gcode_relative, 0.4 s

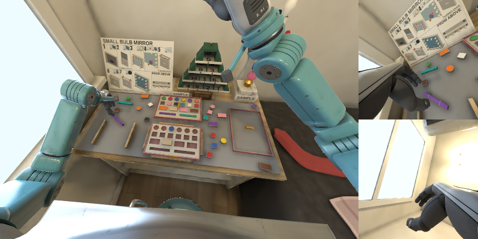R 475 2 1311, 68 70 23, -57 30 77, 45, tips 15 17 124, 21 76 125, 4 77 125. L 519 350 875, 0 0 -100, -92 -39 0, 45, tips 15 -17 124, 21 -77 126, 4 -77 125. Base. Head 4 54. Camera 150 5 1330, 59 4 -81, 7 -100 0

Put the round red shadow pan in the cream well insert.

T1 G91 G1 X36.1 Y-8.6 Z-146.3 A-17.2 B33.7 C-6.7 S44.8
T2 G91 G1 X0.0 Y0.0 Z0.0 A0.0 B0.0 C0.0 S45.5
